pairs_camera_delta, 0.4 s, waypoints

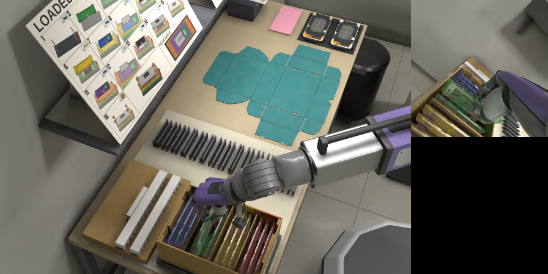R 8 193 1185, 1 63 78, -93 -27 24, 4, tips 15 38 122, 24 56 122, 7 56 123, -8 29 64, -17 31 56. Base. Camera 1205, 0 -63 -77

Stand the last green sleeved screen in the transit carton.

position x=+0 y=+24 z=+29 rotation rx=+0.2 ry=-0.6 rz=-0.5 grip=-4 thumb thumb_x=+1 thumb_y=+11 thumb_z=-4 index index_x=-1 index_y=-4 index_z=-1 middle middle_x=-1 middle_y=-7 middle_z=-3 ring ring_x=+0 ring_y=-1 ring_z=-1 little little_x=+0 little_y=+0 little_z=+1 | base forward=+1 left=+0 turn_left=+0.0
